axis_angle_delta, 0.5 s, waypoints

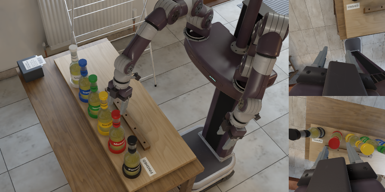R 597 -17 317, 23 9 -97, 36 -93 0, 60. L 305 347 335, 19 -8 -98, -35 -94 1, 60. Base. Camera 986 795 1478, -35 -53 -77, -86 51 4

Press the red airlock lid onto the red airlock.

right position: -12.6 -14.3 2.5; rotation: -0.23 0.75 -0.62 11.5
left position: -0.1 -0.1 0.1
base: 0.0 0.0 0.0
